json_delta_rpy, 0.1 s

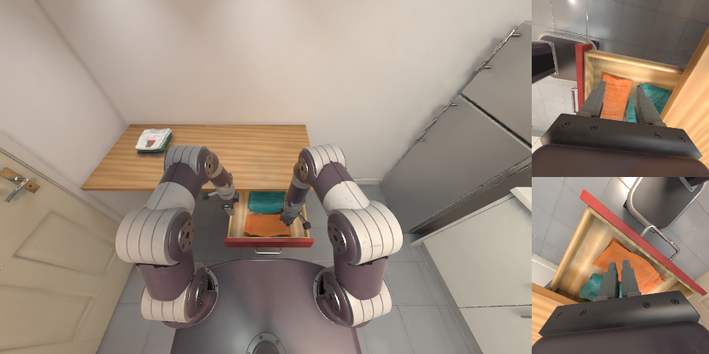R 363 -109 862, 0 0 -100, -73 68 0, 11. L 428 165 890, 0 0 -100, 100 0 0, 51. Base. Head 0 52. Camera 18 0 1655, 62 0 -79, 0 -100 0

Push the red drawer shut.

{"right": {"position": {"x": -10.3, "y": 5.4, "z": -2.5}, "rotation": {"roll": -0.1, "pitch": 0.1, "yaw": -3.4}}}
